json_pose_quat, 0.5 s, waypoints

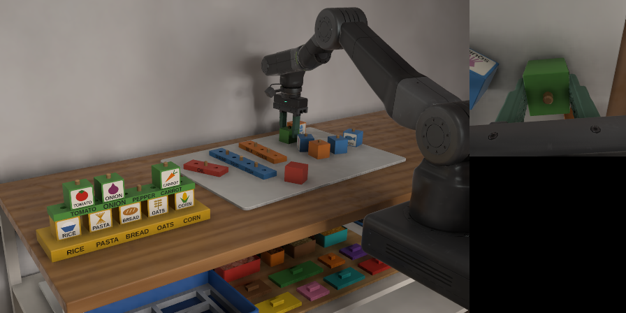R 782 -179 40, 0 0 -100, 99 12 0, 43. Base. Camera -518 902 541, 79 -52 -33, -55 -83 1
{"arm": {"position": [0.782, -0.179, 0.040], "rotation": [0.001, -0.664, -0.747, -0.002], "gripper": 0.043}, "base": [0.000, 0.000, 0.000]}

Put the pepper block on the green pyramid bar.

{"arm": {"position": [0.770, -0.153, 0.085], "rotation": [0.002, -0.698, -0.716, -0.002], "gripper": 0.033}}
